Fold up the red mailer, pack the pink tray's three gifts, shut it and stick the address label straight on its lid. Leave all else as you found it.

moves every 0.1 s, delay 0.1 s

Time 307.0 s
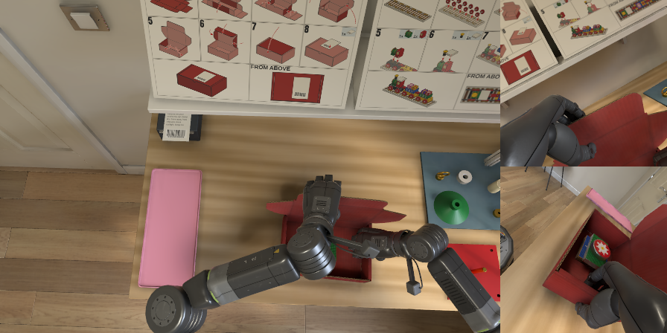C571 R577788286509600499402509516004t514537623i520555624m504557624r487557622l473558609e636737219 L546731309526594521490524403029t515475625i521432626m504430625r487430622l473427609e463724249

L499499501t500495500i500506500m500505500r500505500l500504500
Lt500495500i500506500m500505500r500505500l500504500
L500499500501500500500t500495500i500506500m500505500r500505500l500505500
L500499501t500495500i500506500m500505500r500505500l500505500
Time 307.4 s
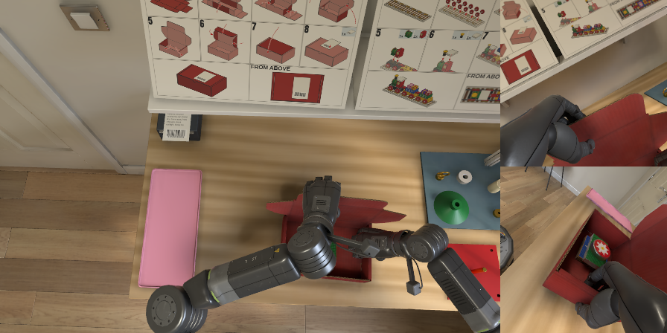C571 R577788286509600499402509516004t514537623i520555624m504557624r487557622l473558609e636737219 L546731309526594521491524403016t515469625i521439626m504436625r487436622l473432609e463724249

Rl499499500 Lt500494500i500506500m500505500r500505500l500505500
Lt500494500i500506500m500506500r500506500l500505500
L500499500501500500500t500494500i500507500m500506500r500506500l500506500
Lt500494500m500506500r500506500l500506500
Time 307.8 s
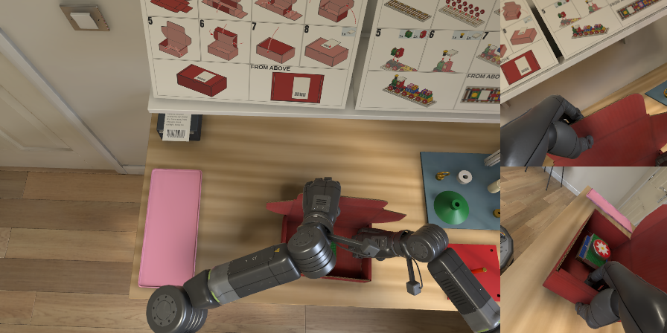C571 R577788286509600499402509516004t514537623i520555624m504557624r487557622l472557610e636737219 L546731310526594522491525404004t515463625i521445626m504442626r487442622l473437610e463724249

L499500497505500499500t500499499i500503499m500506499r500506500l500506500
L499501493512500499500t500491497i500506498m500501499r500508500l500508500
L499502491519500498500t502480492i499511496m500502498l500509500e484513494
L499503493521500498500t503468486i499514494m500504497
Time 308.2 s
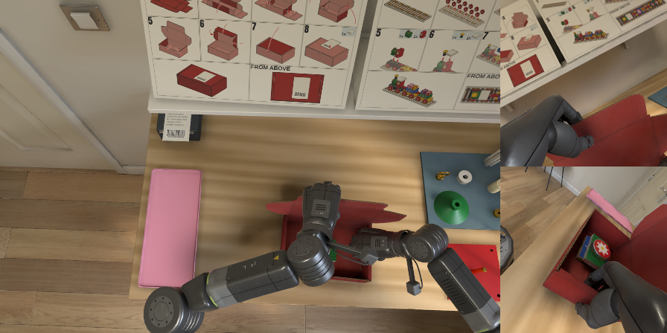C571 R577788286509600499402509516004t514537623i520555624m504557624r487557622l472557610e636737219 L546731309527591531491535407001t515464625i521449626m504448625r487450622l473446610e461725249

L499504495521500498500t504466484i498515493r501505498
L499505497522500498500t504467485i498514494l501502499
L500506497522500497500
L500507497522500497500t502467485i493512494m501501499
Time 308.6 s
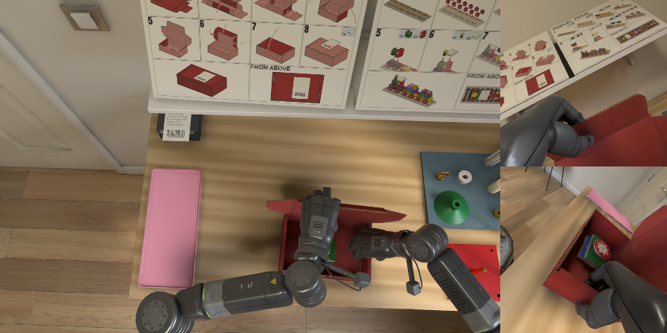C571 R577788286509600499402509516004t514537623i520555624m504557624r487557622l472557610e636737220 L546732308530576557492562422000t516464625i526451625m504450623r487451622l473450610e455734245

L500509497522500498500
L500511497522500498500e494525488
Rt504525489r500497499l501498499 L499513498522500498500m500504498r502506497l502504498e496526488
L499515499522499497500e498527487
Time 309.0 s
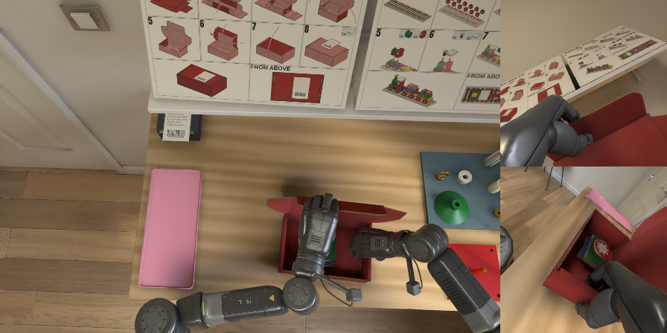C571 R577788286509600499402509516004t514537623i520555624m504557624r487557622l472557610e636737220 L546733307532556576493582443000t515461624i518448626m504448624r487450623l472447610e452742241

L499518500521499497500
L500520502521499497500t503472487i502516493r501508496
L500524503520499497500
L500526505520499497500
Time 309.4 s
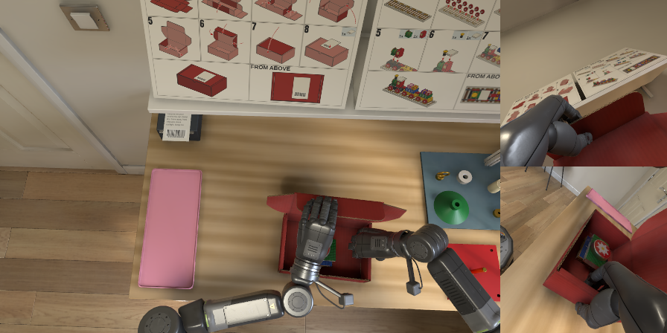C571 R577788286509600499402509516004t514537623i520555624m504557624r487557622l473557609e636737220 L546736307533534588496594466000t516460624i522448626m504447624r487448623l473447610e452749238

Rt502513495i500494497m500497499r500498499l500499500 L501523504516500497500t500486495i497509497m500503499r501505498l500501500
R501504498t500501500i500500501m500499500r500500501l500501500 L501516502t499499500i496500500m500500501r501501500l499498501
R501503498t500499500i500501500m500501500r500501500 L500510500t499500500i496498500m500499500r501500500l499497501
R501502498t500499500i500502500m500502500r500502500l500502500 L500505498t500501499i498499499m500499499r501501499l500498500e499499501
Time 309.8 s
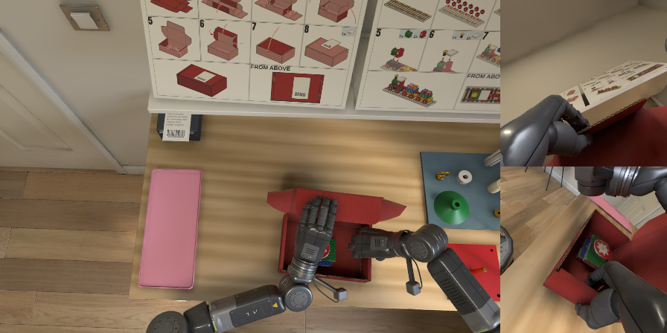C571 R577788286509600499402509516006t514535623i521556624m504557624r487558622l473557609e636737220 L546741309533516593498599484001t515461625i521446627m504445625r487445624l473447610e455757234

R501499498t500499500i500502500m500503500r500503499l500503500 L500502497497500500500t500502499i499499499m500499498r501500499l500498500
R501495498t500498500i500503500m500503500r500503500l500503500 L500500497496500500500t500503500i499499499m500499499r501500499l500497500
R500481499t501494500i500506500m500506500r500507500l500507500e503488502 L500498496495500500500t500508500i500490499m500493499r501492497l499487499
R500462499t501488501i500514501m500511501r500510500l499514500e504479504 L500498495495500500500t500513501i500483499m501487500r500486497l501483499
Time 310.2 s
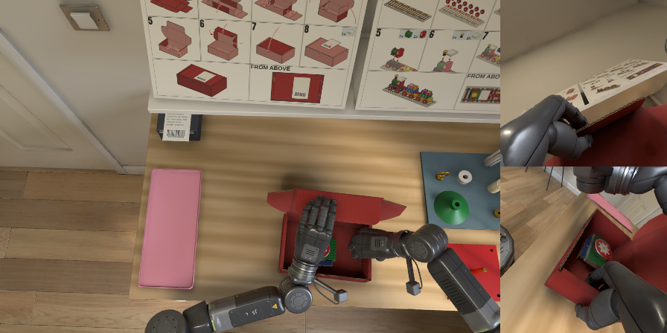C571 R577787286509600498402509516013t514532623i521560624m504561624r487562622l473562609e637736220 L546741308533520592498598480009t515464624i519440626m504440625r487440624l473441610e454756235

R501447499499501501500t501494501i500508501m500506501r500506500l500509500e504474504 L498496490493500500500t500505500i501493498m501493500r501494497l500489498
R504444499497503502500t500492501i500509501m500508501r500508500l500510500e503475503 L495493483489500501500t500507500i502494498m501491500r500492497l500493499
R509454499493507503500t500494500i500505500m500506500r500506500l500506500 L492490474485500501500t500507500i501497500m500494501r500495499l500494499
R514469499490511505500 L491489468482500502500m500496501r500495501l500494500
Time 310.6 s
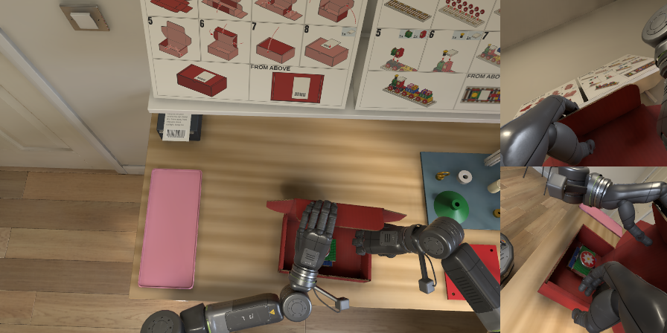C571 R579767285507600494402508520035t514522624i521572625m504572625r487572622l473575609e638726221 L545739302533532589497594467031t515474624i521429624m505427625r488428620l473427609e451754234

R517483499488514507500 L490489465480500502500i500499501m499500500l500497500
R519490499487515507500 L491487465480500503500r500500501l499500501e492484506
R518492499487515507500 L491485464480499503500m500501500e496481509
R518493499488515507500 L490485465480499504500e500480511
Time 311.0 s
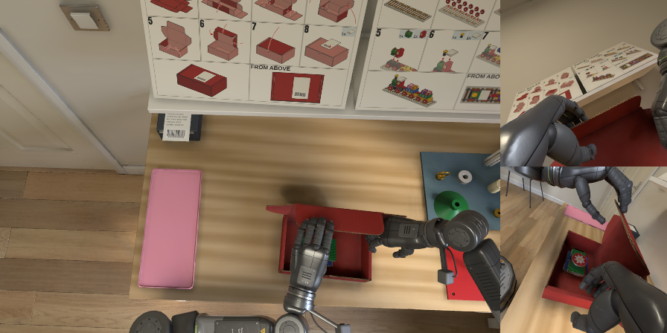C571 R585762285495597478407504537040t514520624i521574625m504574625r487575622l472577609e641726219 L541735288531555577494582444036t515479625i521427625m504427625r488426622l472424609e447749236

R518494499488515508500 L486487472481501501500t500495499r500505500l500505500e495483505
R517496498488515508500 L481493484482503495500t501491498i500503499m500502499r500502500l500502500e482488495
R516496498489515508500 L474497496484503489500t500499500i500501500m500501500e468491483
R516496498489515508500 L467501503486504486500t500503500e457491472
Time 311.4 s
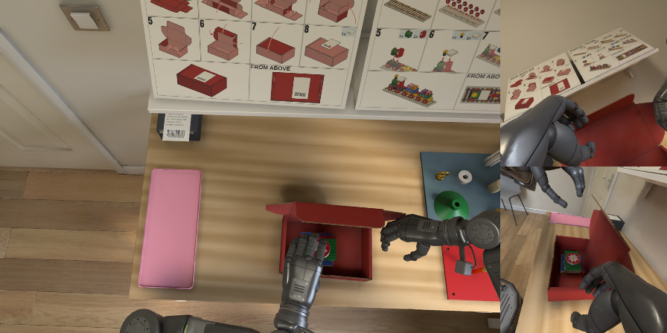C571 R590760284481592467415501553040t514520624i521574625m504574625r487575622l472577609e643726217 L536733280534569563495569427029t515473623i521429625m504428625r488429622l472427609e444744236

R516496498490516508500 L463503505487505486500t499505501
R515496498490516508500 L460504506487505485500
R514496497491516508500 L460504507487505485500
R513496497492516508500 L461505507487504485500
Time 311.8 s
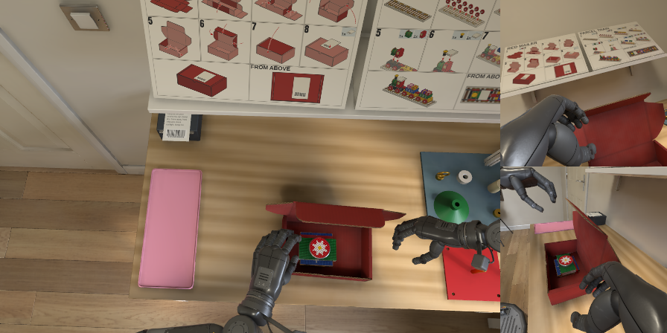C571 R596758283462583460429501571040t514520624i521574625m504574625r487575622l472577609e649729212 L520735282554571546502553415034t515478624i521429625m504428625r488428622l472427609e422738219

R511495497494518509500t501501500r501497500l500497500 L464506507487504485500
R508494498496518509500t501508499i500497500m500499500 L468506507487503485500
R506494499497518509500t500502500i500499500l500499500e518503478 L473507510488502484500
R505493501498518509500t500505500i500498500l500499500e516502479 L477509516488501484500
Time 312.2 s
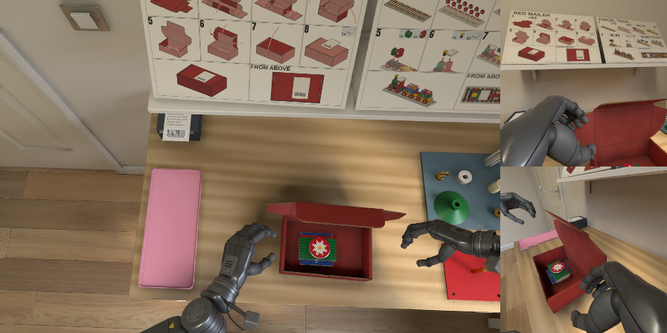C571 R599756283445576465446500584035t515523624i521573625m504574625r488572622l472574609e654731206 L509737284567566533507538408034t515478624i521429625m504428625r488428622l472427609e413732208

R504494503498519508500t501513497i500493499m500496499 L480513523488499484500
R503494504498519508500t500499500i501500500m500501500 L483515529488497484500
R503495506499519509500t500495501i500501501m500499501 L487517533489495484500
R504495507499518509500i500503501 L490517536490494484500
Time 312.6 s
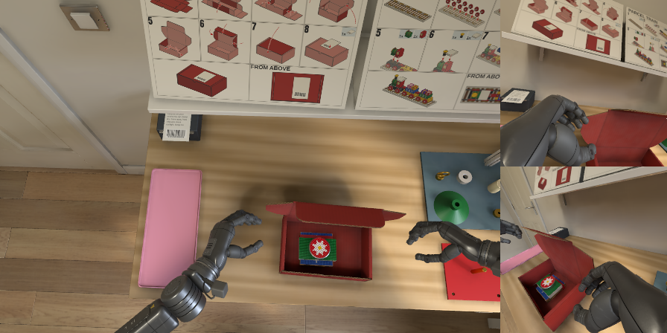C571 R600754285430568479469497595027t515529623i521570625m504572624r488572622l473574609e660732198 L502741294580555524515521403034t515478624i521429625m504428625r488428622l472427609e410730204

R504495508499518509500 L493518539490493484500e513515518
R503495509499519509500m500499500 L494518541490493484500e516516521
R503496510499519509500 L497514533492494488500e515514518
R503496511499519509500 L499508518496496494500
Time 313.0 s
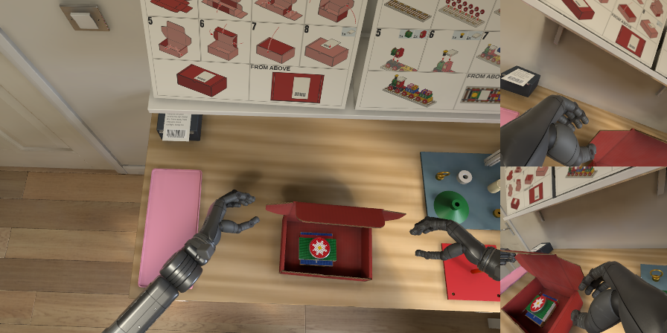C571 R601752289419559497493496600034t515522624i521572626m504572626r488572622l473574609e663733192 L500748309588540525526503403034t515478624i521429625m504428625r488428622l472427609e415736210

R503496511500519508500
R502497511500519508500 L499499499500499500500
R502496512501519508500
R502497513501519509500e503486500
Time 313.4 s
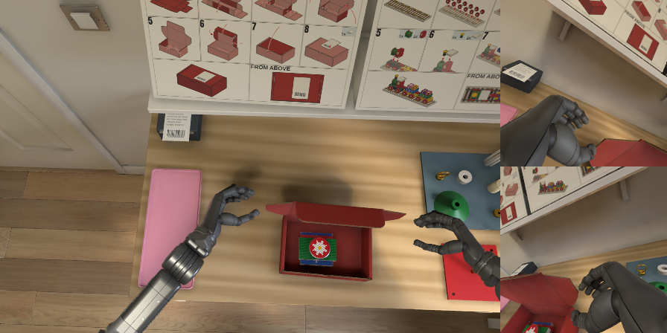C571 R602751295415550518519497598034t515522625i521572626m504571625r488572622l473574609e665732189 L500749312589537526528500404034t515478624i521429625m504428625r488428622l472427609e417738213

R502497513501518509500e502488502
R500498511501516508500e499500503
R499498509501514507500
R500497506501510505500
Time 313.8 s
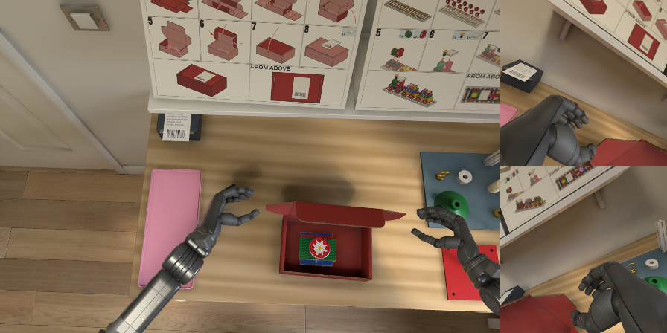C571 R602750301417541537540499591034t515522625i521572626m504571625r488572622l473574609e666729189 L500749312589537526528500404034t515478624i521429625m504428625r488428622l472427609e417739213

hold
hold
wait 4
L499499499
hold
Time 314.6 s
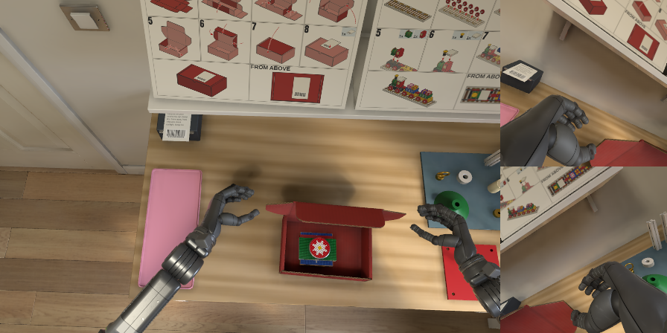C571 R602749302418538543546500589034t515522625i521572626m504571625r488572622l473574609e665733189 L500749312589537526528500404034t515478624i521429625m504428625r488428622l472427609e417739213

hold
hold
R491499502500499500500 L510499497500498500500
R482499504500498500500 L520499496500496500500
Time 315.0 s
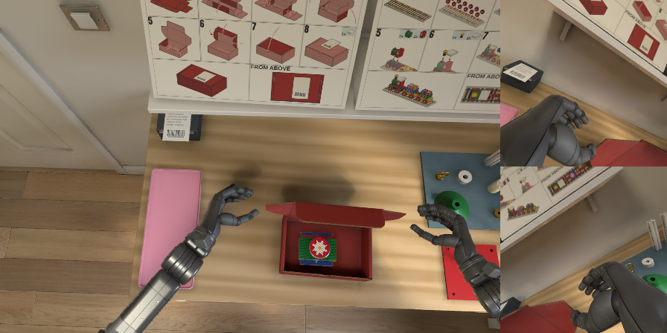C571 R602749302418538543546500589034t515522625i521572626m504571625r488572622l473574609e664733190 L499749312589538526528500404034t515478624i521429625m504428625r488428622l472427609e418739213

R475499505500497500500 L528499495500494500500
R475499505 L527499496500494500500
R474499505500498500500 L527498495500494500500
R475499504500497500500 L525498495501494500500
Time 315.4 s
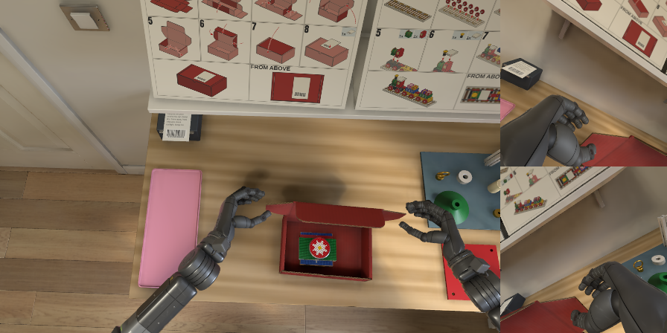C571 R594749304417538540544500590034t515522625i521572626m504571625r488572622l473574609e662736194 L508750311587538532534500406034t515478624i521429625m504428625r488428622l472427609e423746215

R484498503 L516498497
L507499498
R499499499 L501498499500500500500
Rt500503500i500496500m500497500r500497500l500497500 Lt500497500i500502500m500503500r500503500l500503500
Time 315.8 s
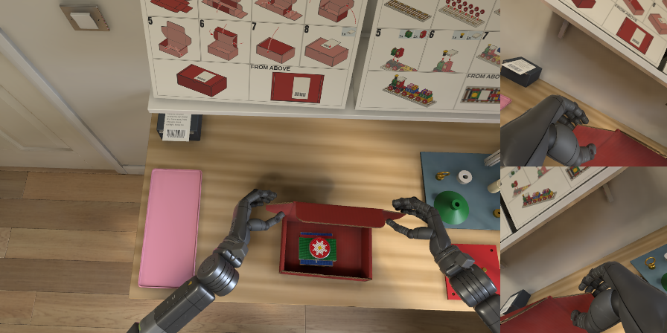C571 R587749306416538538541500591034t515522625i521572626m504571625r488572622l473574609e659737198 L514749310585538537539500408034t515478624i521429625m504428625r488428622l472427609e428753218

Rt500506500i500494500m500495500r500495500l500495500 L500499499t500495500i500504500m500505500r500505500l500505500
Ri500494500m500495500r500495500l500495500 Lt500495500i500504500m500505500r500505500
Rt500505500i500494500m500495500r500495500l500495500 Lt500495500i500504500m500505500r500505500l500505500
Rt500505500i500494500m500495500r500495500l500495500 Lt500496500i500504500m500505500r500505500l500506500
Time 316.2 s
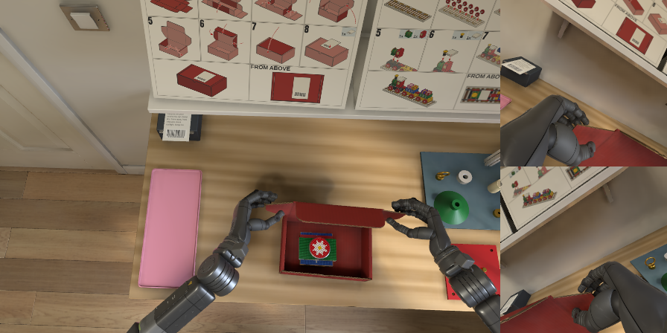C571 R587750306416538538541500591025t515527625i521566626m504567626r488567622l473569609e658737198 L515749310585537536539500408026t515474624i521432625m504432625r488433622l472431609e428752218

Ri500494500m500495500r500495500l500495500 Lt500496500i500504500m500505500r500505500l500506500
Rt500504500i500494500m500494500r500495500l500495500 Lt500496500i500504500m500505500r500505500l500506500
Rt500505500i500494500m500494500r500495500l500495500 Lt500496500i500504500m500505500r500505500l500506500
Rt500505500i500494500m500494500r500495500l500495500 Lt500496500i500504500m500505500r500505500l500506500
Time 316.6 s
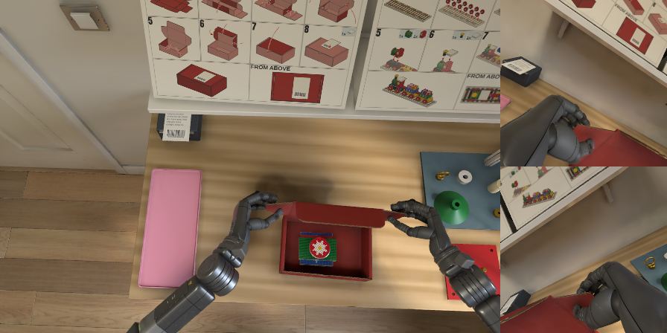C571 R587750306416538538541500591013t515532625i521559626m504561626r488561622l473563609e658737198 L515749310585538536539500408016t515469624i521437625m504438625r488439622l472438609e428752218

Rt500505500i500493500m500494500r500495500l500494500 Lt500496500i500505500m500505500r500506500l500506500
Rt500500499m500494500r500495500l500499500 Lt500496500i500505500m500505500r500506500l500506500
Rt500506498i500496498m500499499r500493500l500499500 Lt500495500i500505500m500505500r500501499
Rt501516494i499492496m500498498r500493500l500498499 Lt500500499i500505500m500505500
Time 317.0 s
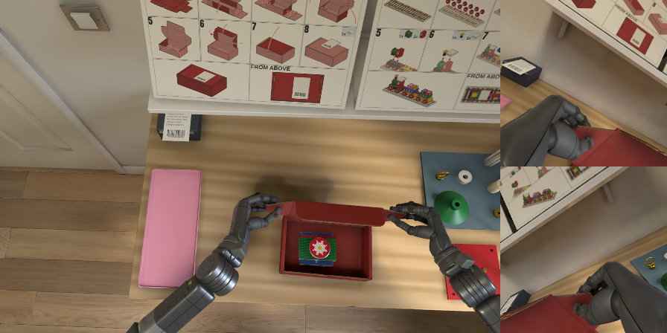C571 R587750306416538538541500591003t515535625i521552626m504554626r488556622l472558610e659737198 L514749310585538536539500408006t515465625i521442625m504445626r488444622l472444610e428752218

Rt503526490i499489494m500496497r500495498 Li500505500r500499499
Rt503528488i499487494m500494497r501493497 Lt500496499i500501500m500501499l501503499
Rr501492496l501499500 Lt501486497i499504498m500503498r500501500
Ri499486493r501493497 Lt502476492i499509495m500506496r500502499l501503500
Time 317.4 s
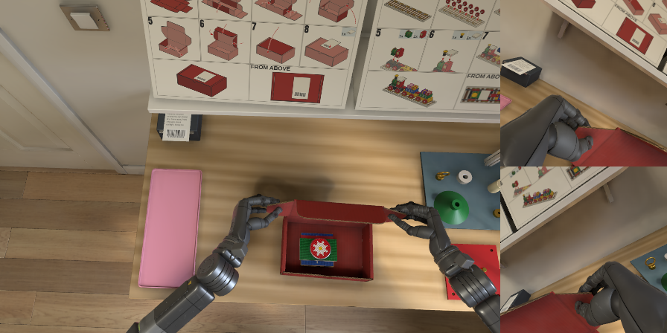C571 R587750305416538538541500591000t515538624i521551625m504552624r487553623l472557609e659737198 L514749310585538536539500408001t515464624i521447625m504447626r488444621l472447609e428752218

Rm501495497 Lt503471487i499512494m500509495r500503499l501502499
Rl500499500 Lt503473488i499512494m501510495l501503499
Li499513494l502503499
Lm501510495r501503499
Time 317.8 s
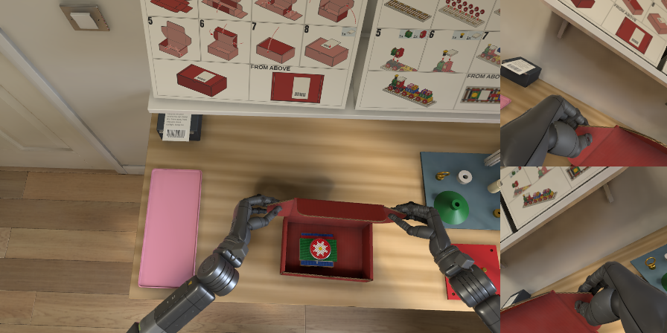C571 R587750306416538538541500591000t515539624i522551625m504552624r487552622l473556609e658737198 L515749310585538536539500408000t515460624i520448624m504447626r487445621l471448609e428752218

hold
hold
hold
hold
R500499498500503500500 L500499498500498499500
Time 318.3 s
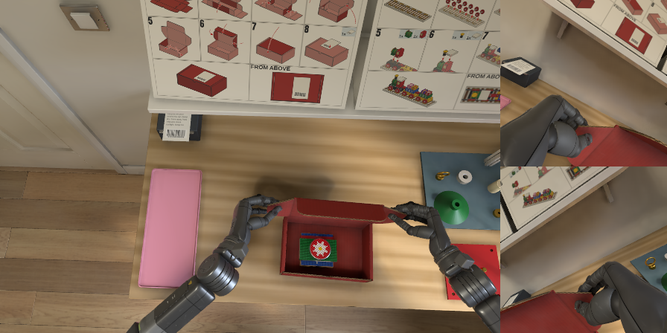C571 R587750306416538538541500591000t516539624i522551625m504552624r487552622l473556609e658737198 L515749310585538536539501408000t515460624i519448624m503448626r488445621l471449610e428752218

R499499496500506500500 L500499497500496499500
R498500493500512500500 L501500495499492500500
R497500491500517500500e489528496 L501500493499489500500e510512500
R497500490500521500500 L501500492499486499500e513515500
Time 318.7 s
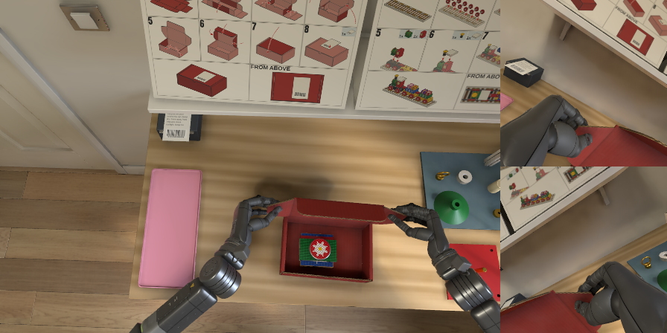C571 R587750305419538544548500588000t516539624i522551625m504552624r487552622l473556609e657742197 L515749310583538540543501410000t515460624i519448624m503448626r488445621l471449610e429754217

R497500490500522500500 L501500492500485499500
R496500490500522500500 L501501492500485499500
R496500490500521500500 L501501492500484500500
R496501489499521501500i498486494r501492496l500498499 L502501491499483499500t502473487i501512495r500502499
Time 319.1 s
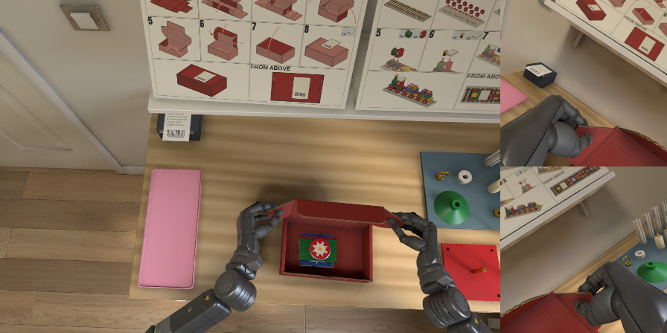C571 R586750302436538567572499569000t516538624i522550625m504552624r487552622l473557609e649755197 L515749307574537556560501420000t515461624i519448624m503448626r488445621l471448610e437762218

R496501489499522501500 L502501490499481499500
R495501489499522500500e472515515 L503502488499479499500
R493502488500520500500e472512516 L505502486500479500500i499509496l502504498
R488504483500516500500e474512512 L510504481499483500500e532514506
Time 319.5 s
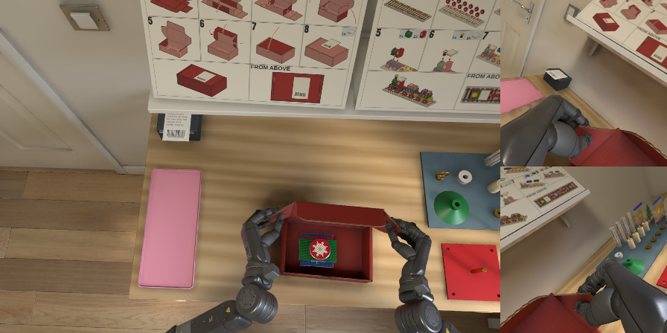C571 R585750299454538580587499550000t515537624i522549625m504552624r486552622l473557609e642760201 L516749305561537570576501435000t515462624i522449624m503448626r488444621l471447610e445768219

R481506479499511500500i498489494m500496498e476513508 L515505476499489500500e527513503
R475507480e477511507 L522507476499494499500e525511501
R472507485e479509507 L525507481i498511495m502511494r500504498l501500500
R478505492t501525489i496484493e485505506 L520505489
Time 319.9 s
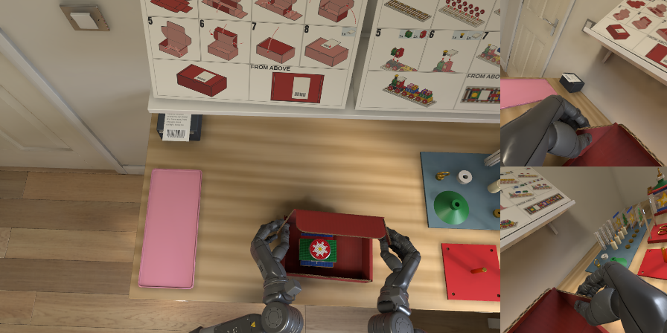C571 R579751292468537587594499534000t517539624i524552625m504552624r487550621l473555608e631766205 L521751296547537580586500449000t515460624i522447625m503447626r488446621l473451608e458773221

Ri496484493r501496498l500501501 L512503495
Lt500476489i500516494
Rt499523489i495481492m501494497
Rt497523489r501497499l500499500
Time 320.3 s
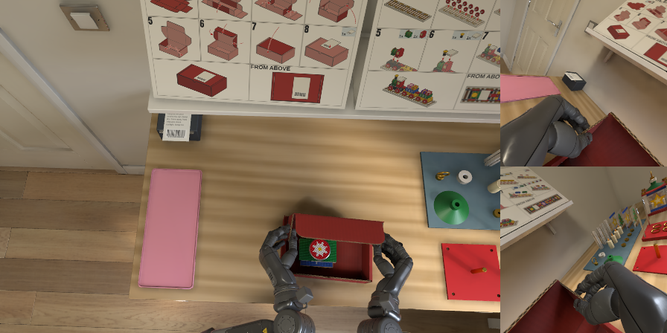C571 R577752290470537588595499532000t519540624i526554626m504553624r487549621l473556609e630766205 L523752295546537581587500451000t516459623i520445626m505446626r488447620l473450609e460774221

R490503497t496518492i495483493m501495498 L506504496t499481492i498512495m500509496r500499501
R491509491t497514494i498485494m500496499r501498499 L506508490t498484494i497510496m500508497
R491514486t497512496i499486495m500496499 L505512486t497486495i498509497m500507497r500499501
R490517485t496510496i498487495m500496498 L504516484t497488495i499508497
